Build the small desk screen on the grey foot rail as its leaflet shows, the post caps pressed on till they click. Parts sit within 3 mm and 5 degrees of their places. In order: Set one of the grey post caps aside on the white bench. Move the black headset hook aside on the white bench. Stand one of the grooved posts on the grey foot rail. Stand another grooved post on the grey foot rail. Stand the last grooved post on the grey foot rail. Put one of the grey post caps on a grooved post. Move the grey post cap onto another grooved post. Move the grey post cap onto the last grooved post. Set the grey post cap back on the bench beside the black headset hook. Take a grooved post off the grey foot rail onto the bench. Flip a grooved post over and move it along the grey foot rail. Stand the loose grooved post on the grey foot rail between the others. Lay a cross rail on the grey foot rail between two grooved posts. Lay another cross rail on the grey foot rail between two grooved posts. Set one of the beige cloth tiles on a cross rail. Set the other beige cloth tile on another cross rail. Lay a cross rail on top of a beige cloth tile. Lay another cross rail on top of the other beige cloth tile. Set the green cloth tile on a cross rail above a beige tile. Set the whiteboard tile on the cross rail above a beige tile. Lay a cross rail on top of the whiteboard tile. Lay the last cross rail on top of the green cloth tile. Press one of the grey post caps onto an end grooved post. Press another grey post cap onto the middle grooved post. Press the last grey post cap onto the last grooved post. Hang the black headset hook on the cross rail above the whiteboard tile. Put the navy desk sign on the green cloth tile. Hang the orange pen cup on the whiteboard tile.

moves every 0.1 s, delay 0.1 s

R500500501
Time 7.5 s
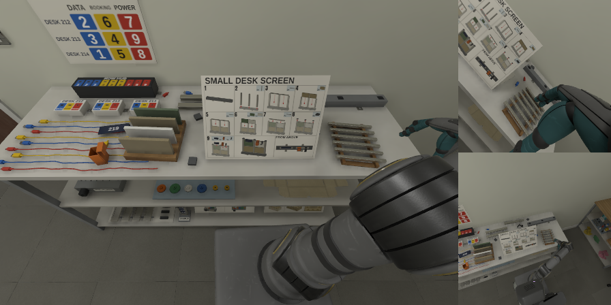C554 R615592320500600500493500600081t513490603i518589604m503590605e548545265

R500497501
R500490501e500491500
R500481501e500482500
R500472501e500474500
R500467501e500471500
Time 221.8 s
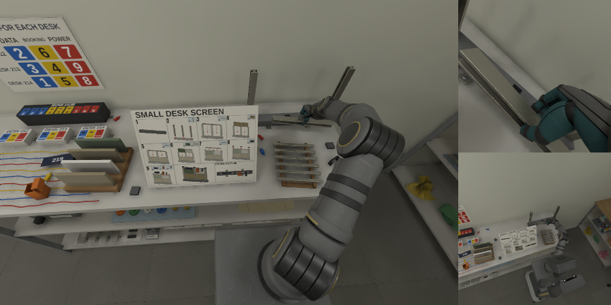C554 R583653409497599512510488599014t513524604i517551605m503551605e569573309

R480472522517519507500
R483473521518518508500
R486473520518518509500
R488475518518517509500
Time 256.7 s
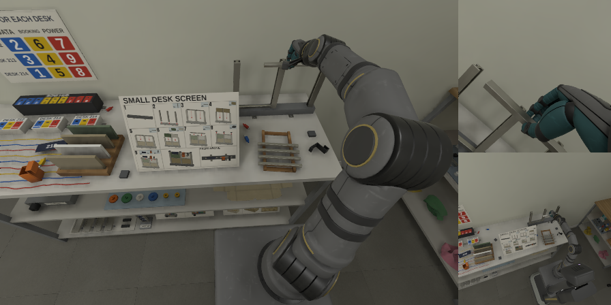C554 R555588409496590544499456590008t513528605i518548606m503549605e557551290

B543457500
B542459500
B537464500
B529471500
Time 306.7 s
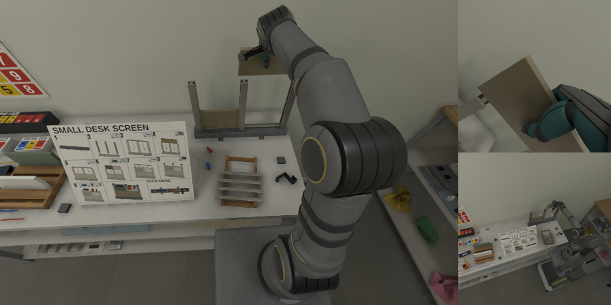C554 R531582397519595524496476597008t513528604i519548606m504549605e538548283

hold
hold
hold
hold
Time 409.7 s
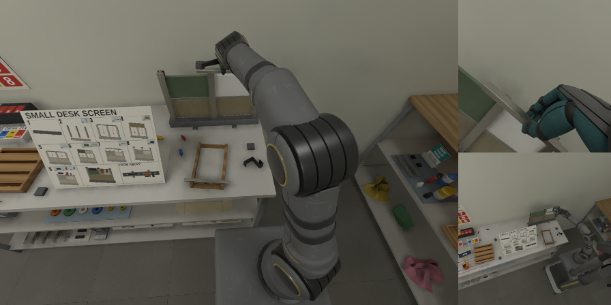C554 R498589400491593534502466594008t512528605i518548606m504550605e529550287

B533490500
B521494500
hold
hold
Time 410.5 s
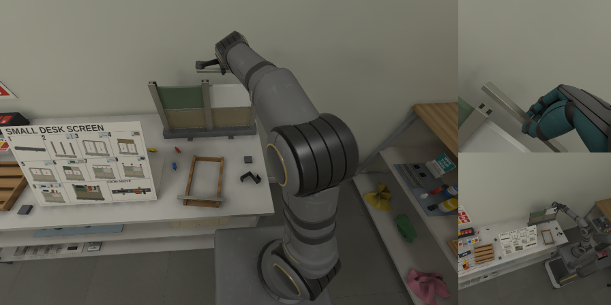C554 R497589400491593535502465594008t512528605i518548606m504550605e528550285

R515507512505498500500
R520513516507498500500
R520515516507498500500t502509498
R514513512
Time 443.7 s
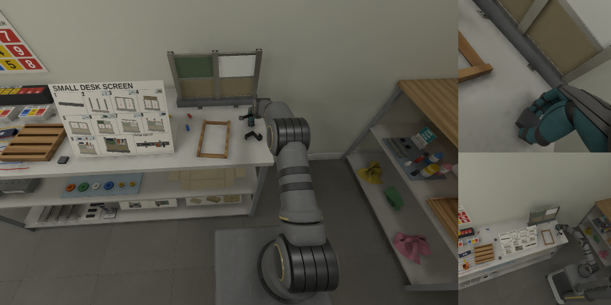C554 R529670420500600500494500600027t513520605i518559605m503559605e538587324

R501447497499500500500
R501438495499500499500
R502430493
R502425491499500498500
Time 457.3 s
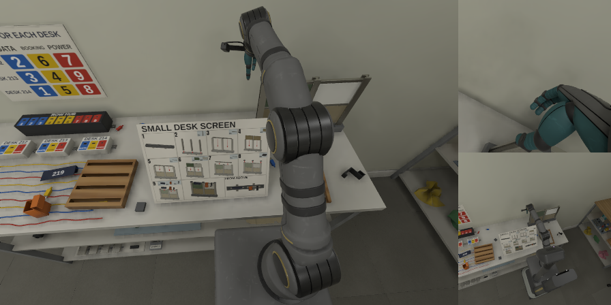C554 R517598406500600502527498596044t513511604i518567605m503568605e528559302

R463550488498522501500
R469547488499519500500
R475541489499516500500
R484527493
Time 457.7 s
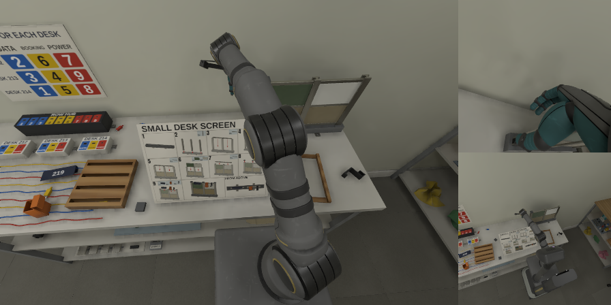C554 R506612402500600501547499588044t513511604i518567605m503568605e520562302

R492515496
R498505498500502500500
hold
R501500500
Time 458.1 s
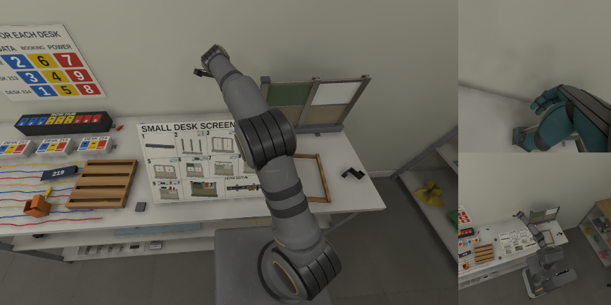C554 R504616401500600501552499586044t513511604i518567605m503568605e518563302

hold
B500501500
B499506500
B498517500
B496530501
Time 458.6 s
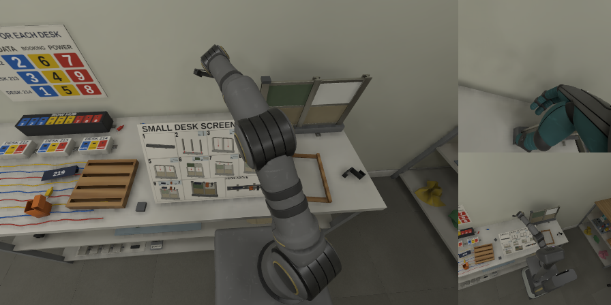C554 R504616401500600501552500586044t513511604i518567605m503568605e517563302

B495542501
B494552501
B493559501
B492564501
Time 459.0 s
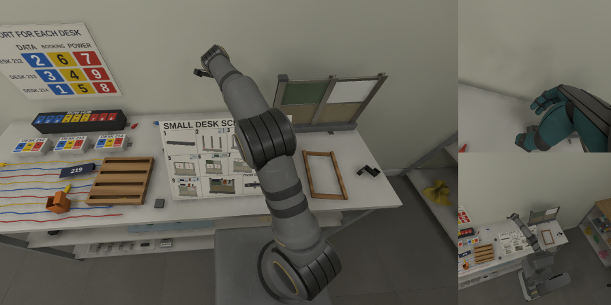C554 R504616401500600501551499586044t513511604i518567605m503568605e518563302

B491567501
B491568501
B492565502
B493559502
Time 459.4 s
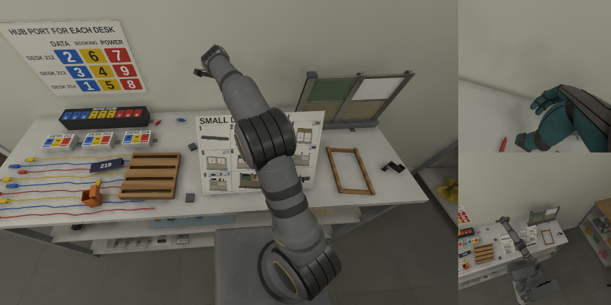C554 R504616401500600501551499586044t513511604i518567605m503568605e519563303

B494551501
B495541500
B496530500
B498517501
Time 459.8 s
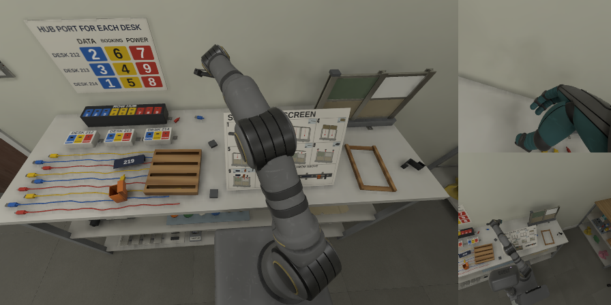C554 R505616401500600501552499586044t513511604i518567605m503568605e519563302

hold
hold
hold
hold
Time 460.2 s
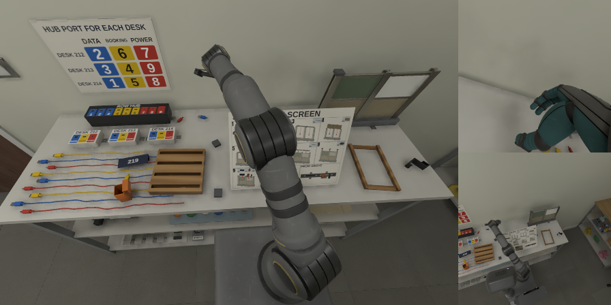C554 R504616401500600501552499586044t513511604i518567605m503568605e518563302

hold
hold
hold
R496512497499504500500
R490526493499509500500
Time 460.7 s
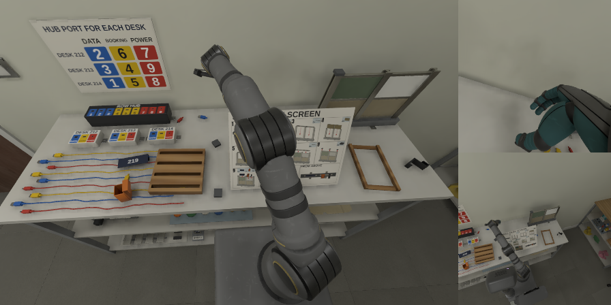C554 R504617401500600501552499585044t513511604i518567605m503568605e518563302

R482543488499514500500
R477553485499517500500
R475559482499519500500
R475562481499520500500
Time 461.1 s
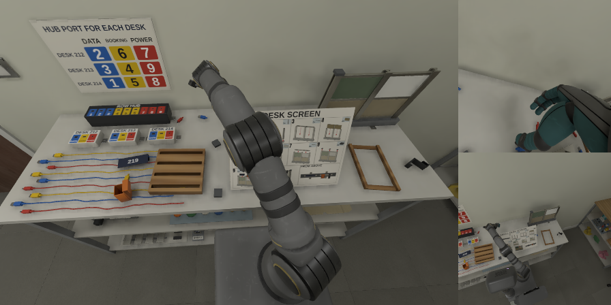C554 R498631397500600499565501576044t513511604i518567605m503568605e511568304

R476563480500520500500
R478562479500520500500
R482555481501519500500
R486545483501517500500
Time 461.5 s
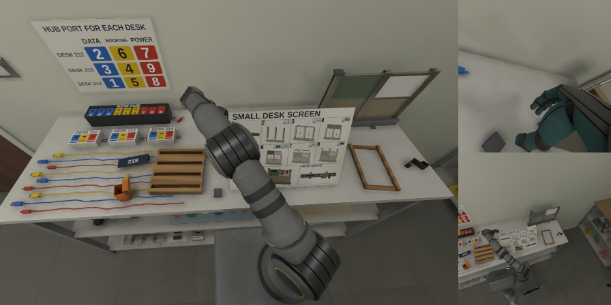C554 R491650391500600499580501560044t513511604i518567605m503568605e503578305

R492529489
hold
R499506497500503500500
R500502499500501500500
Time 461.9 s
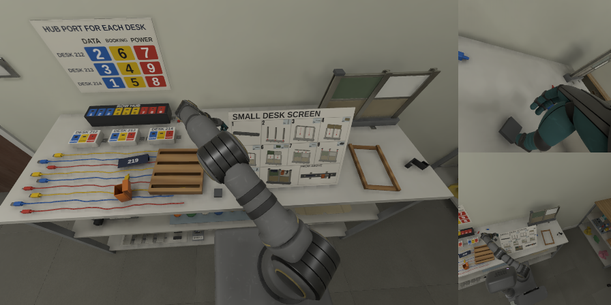C554 R488658388500600500585500552044t513511604i518567605m503568605e500582306

hold
hold
R501510501500499500500
R500520501
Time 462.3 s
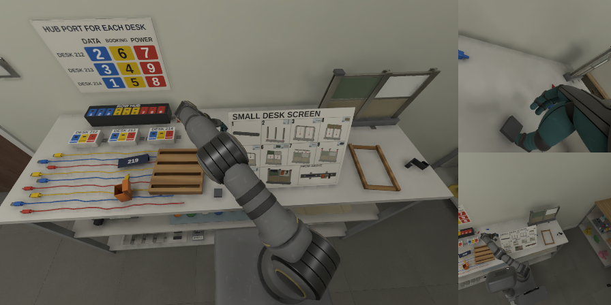C554 R488658388500600500585500552044t513511604i518567605m503568605e500583306

R500528501
R500529500
R500525500
R501520500500499501500
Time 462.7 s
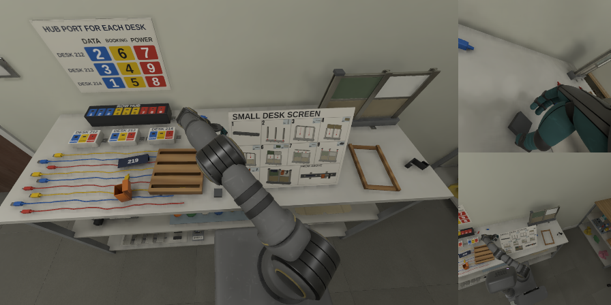C554 R488666388500600500585500552044t513511604i518567605m503568605e499586307

R501513500
hold
R501502500500500500500
Rt500503500i500497500m500497500
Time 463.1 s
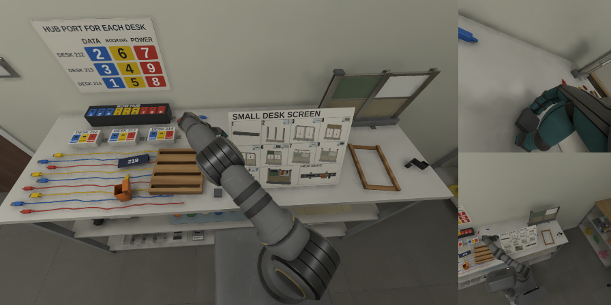C554 R488670388500600500585500553044t513511604i518567605m503568605e499589308

Rt500506500i500495500m500495500
hold
Rt500505500i500495500m500495500
Rt500504500i500496500m500495500
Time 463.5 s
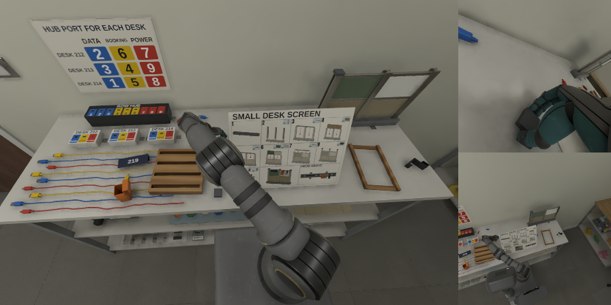C554 R488670388500600500585500553034t513516604i518563605m504563605e498589308

Rt500504500i500496500m500495500
Rt500504500i500496500m500495500
Rt500499500i500496500m500499500
Rt500502500i500499500
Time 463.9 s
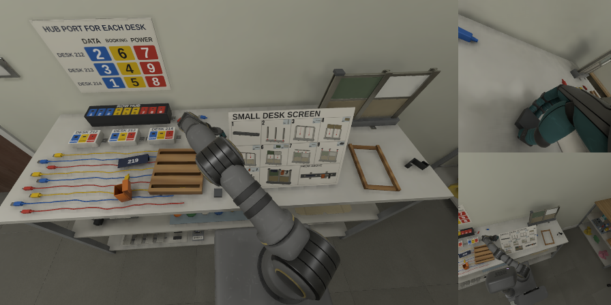C554 R488670388500600500585500553028t513518605i518559605m503559605e498589308

R501500500t500507498i500498499m500499499
Rt501510498i500497499m500498499
hold
Ri500495499m500496499
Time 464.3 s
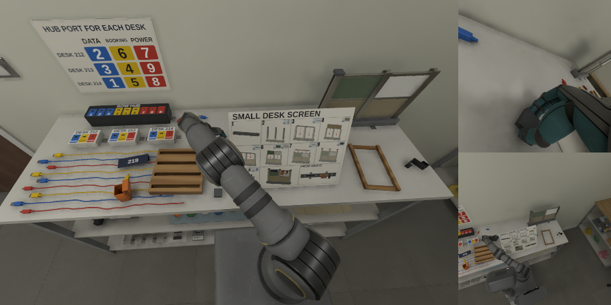C554 R488670388500600500585500553027t513519604i518559605m503559605e498589308

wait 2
R501486500
R501473500
R505459502499497500500
R510451504498494500500
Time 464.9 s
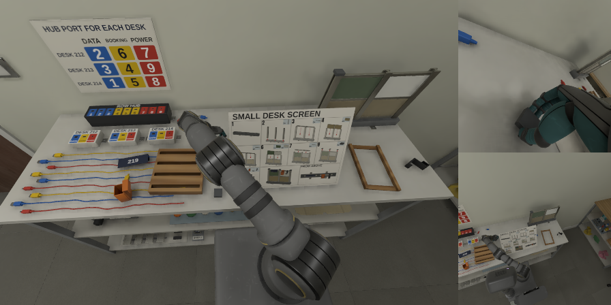C554 R488666388500600500585500553027t513519604i518559605m503559605e499586307

R517444507497489500500
R522438510496485500500
R526433512496482500500
R528431514497481499500
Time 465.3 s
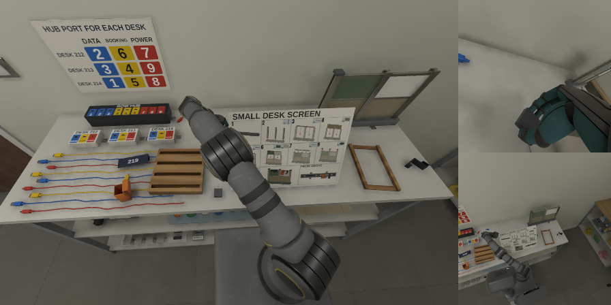C554 R492652390500600498580501561027t513519604i518559605m503559605e503577305

R529430514498481500500
R528430514498481500500
R529430515499481500500
R529430515500480500500
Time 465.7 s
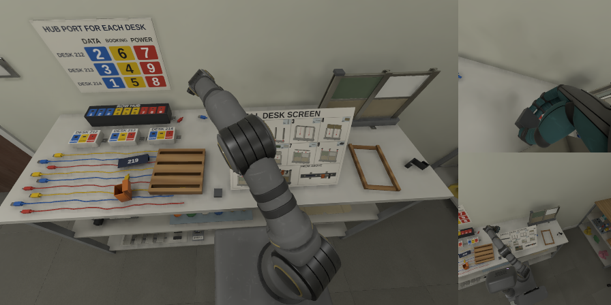C554 R501628394501600494564504577027t513519604i518559605m503559605e514565302

R530431516501480500500
R531432516501479500500
R534434516501478500500
R537437517501477499500
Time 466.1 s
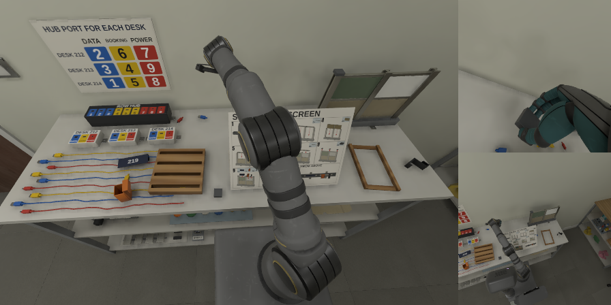C554 R508609399502600495548503588027t513519604i518559605m503559605e521561302

R541444516501476499500
R542454516501476498500
R540468513500478498500
R534480510500481498500
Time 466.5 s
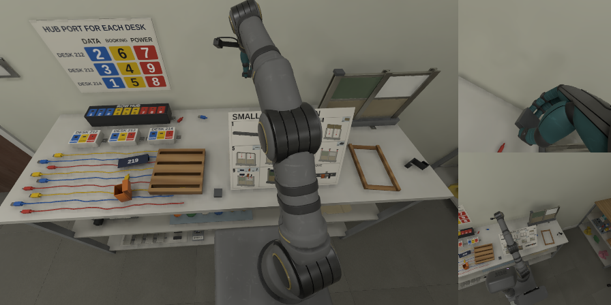C554 R521590404504600497522502597027t513519604i518559605m503559605e531561305

R524490506500487498500
R514495503500493499500
hold
hold
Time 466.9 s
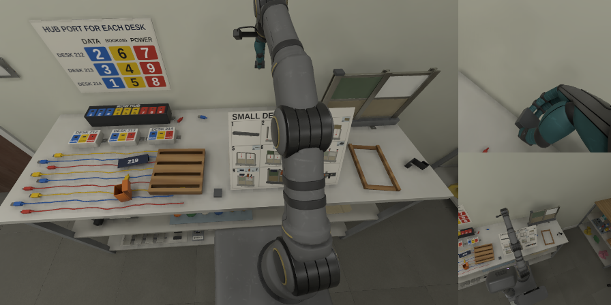C554 R528586406507600497509502600027t513519604i518559605m503559605e534562307

hold
hold
B500498500
R500500500 B501492500
B501483500
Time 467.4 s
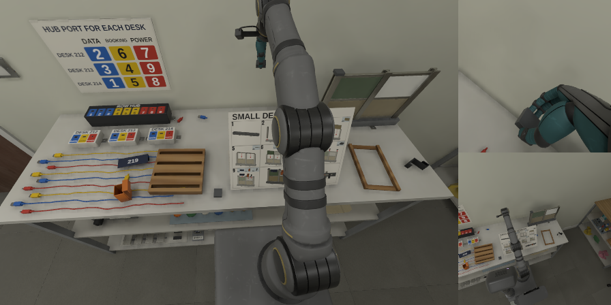C554 R529586406507600497508502600027t513519604i518559605m503559605e535562307

Rt499508499 B502473500
B502464500
B503456500
B503449500
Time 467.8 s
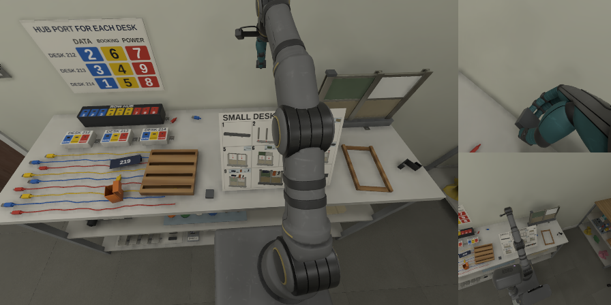C554 R529586406507600497508502600027t512519605i518559605m503559605e537562307

B504443500
B504437500
B505432500
B505429500
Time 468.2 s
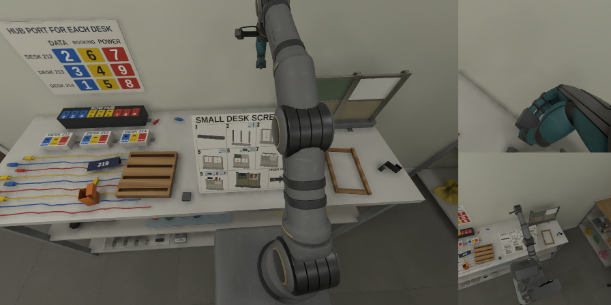C554 R529586406507600497508502600027t512519605i518559605m503559605e538562307

B505427500
B505427500
B505427499
B505429499
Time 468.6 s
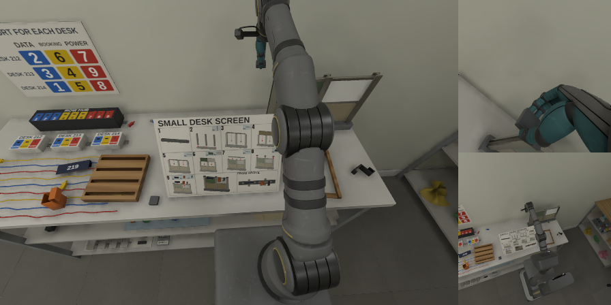C554 R529586406507600497508502600027t512519605i518559605m503559605e538562308

Rt501508498 B504432500
B504437500
B504442500
B504449500
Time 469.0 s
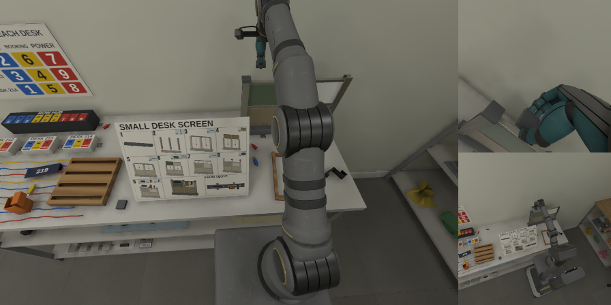C554 R528586406506600497508502600027t512519604i518559605m503559605e537562307

B503456500
B502464500
B502472500
B501482500
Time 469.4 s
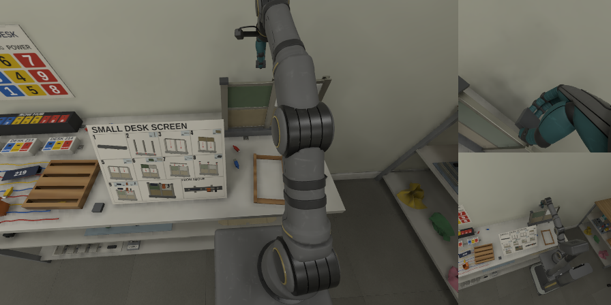C554 R528586406506600497508502600027t512519604i518559605m503559605e535562307

B501492500
hold
hold
hold
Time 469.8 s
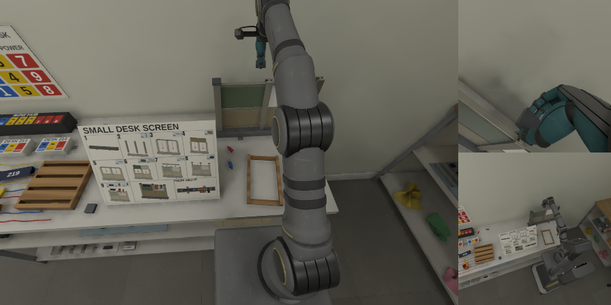C554 R529586406507600497508502600027t512519604i518559605m503559605e534562307

hold
hold
hold
R510503501499495499500
R519507502498490499500
